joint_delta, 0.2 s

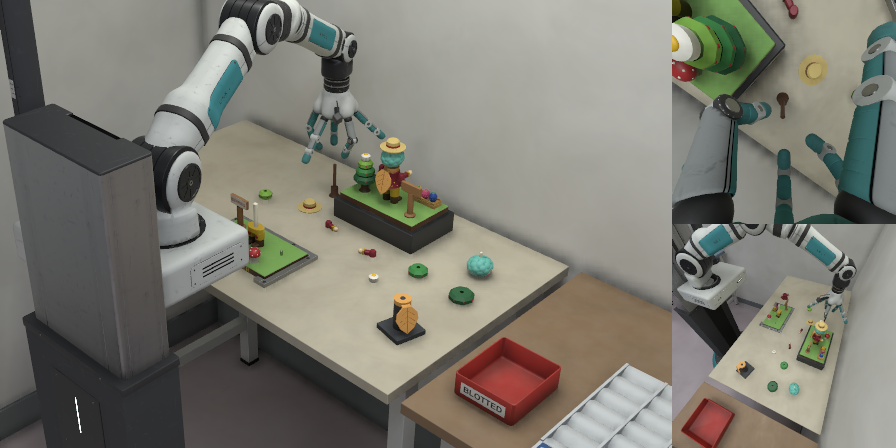R joints -16 55 64 1 61 -65, 717 191 132, -1 1 -100, 17 99 0, 59, tips 0 -38 146, 112 -37 129, 22 30 147, -22 30 146, -113 -37 129. Torso joints 710. Base. Camera -848 -1222 1176, 64 57 -51, 67 -74 2

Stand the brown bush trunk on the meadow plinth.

R500518504500474498501t500500500i500500500m500501500r500501500l500500500 B500500500
